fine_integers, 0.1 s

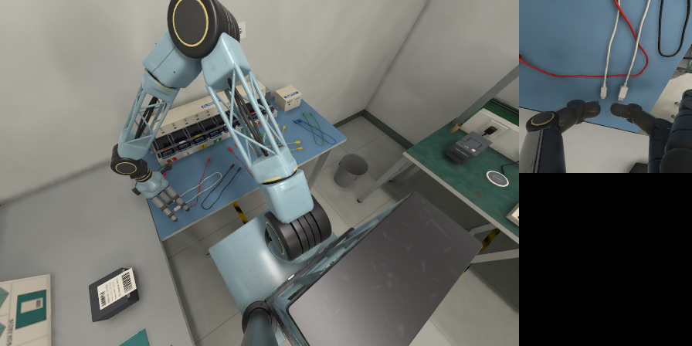R 525 306 863, -7 -2 -100, -97 -22 7, 14, tips 0 -20 158, 30 125 157, 0 18 160, -30 125 157. Base. Camera -3 164 1631, 44 -31 -85, -57 -82 0
52516,30588,86300,24119,-19184,-660,1406,0,-1967,15764,3034,12467,15703,0,1769,15985,-3034,12470,15700,0,0,0

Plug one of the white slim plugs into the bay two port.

52557,29971,85483,23948,-19387,-801,1456,0,-1994,15775,3034,12496,15713,0,1798,16000,-3034,12498,15711,0,-1,4
